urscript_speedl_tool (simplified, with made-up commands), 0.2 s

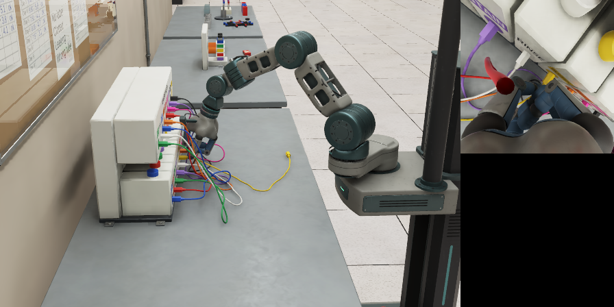R -134 735 1823, -38 92 2, 6 0 100, 0, tips 0 5 148, -23 0 93, 0 20 157, 16 0 122. Base. Camera 789, 0 37 93, 100 1 0

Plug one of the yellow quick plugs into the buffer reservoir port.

speedl(in_tool([0.033, -0.011, 0.004, 0.00, 0.00, 0.00]), a=5)
rq_move(255)
set_thumb([0.000, 0.000, 0.000])
set_index([0.000, 0.000, 0.000])
set_middle([0.000, 0.000, 0.000])
set_ring([0.000, 0.000, 0.000])
set_base([0.000, 0.000, 0.00])
